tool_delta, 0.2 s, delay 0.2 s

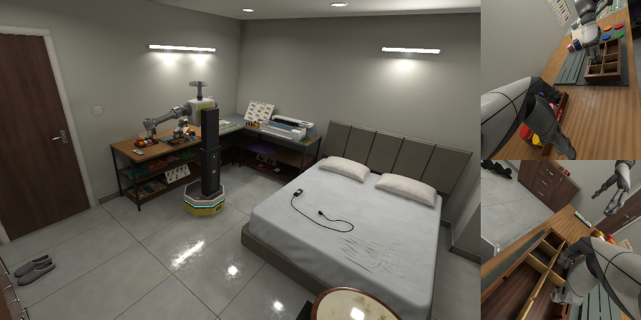R -778 1114 2918, -2 100 3, -60 2 -80, 54, tips 13 17 134, 25 88 135, 7 87 135, -11 43 72. L -995 997 2657, 0 100 0, 9 0 -100, 104, tips 9 10 133, 25 -112 135, 6 -113 135, -11 -113 131. Base. Camera 1179, 2 43 90, 100 -5 0

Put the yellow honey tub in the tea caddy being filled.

R487456477500501538514t499493500i500505500m500506500r500500500 L500500500500500500500t500500500m500500500 B500500500
